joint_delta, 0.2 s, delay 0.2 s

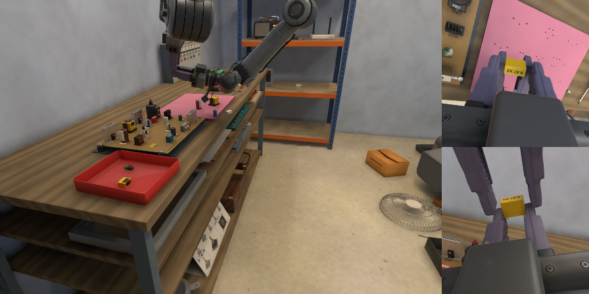R joints -19 -9 1 68 -42 44 -52, 386 -42 948, 89 40 23, 33 -90 30, 25. L joints 5 10 -45 105 -22 -80 92, 382 -34 976, 33 -19 -93, 33 -89 30, 40. Torso joints 626. Base. Camera -276 832 1127, 43 -80 -43, -89 -46 -3

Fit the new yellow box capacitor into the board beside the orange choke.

R500500500500500500500514 L500500500500500500500460
